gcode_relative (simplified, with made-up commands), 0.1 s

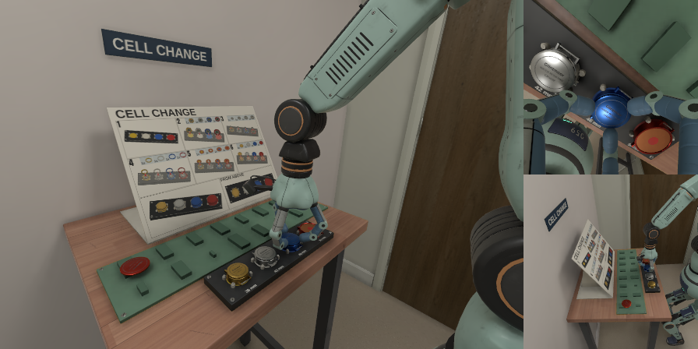R 293 35 888, 1 0 -100, 16 -99 0, 38, tips 0 -28 133, 25 15 133, -22 12 132. Base. Camera 27 396 1179, 67 -67 -31, -70 -71 3

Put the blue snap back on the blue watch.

G91 G1 X0.0 Y0.0 Z0.0 A0.0 B0.0 C0.0 S23.4
M100 (middle) -1.0 1.0 1.0
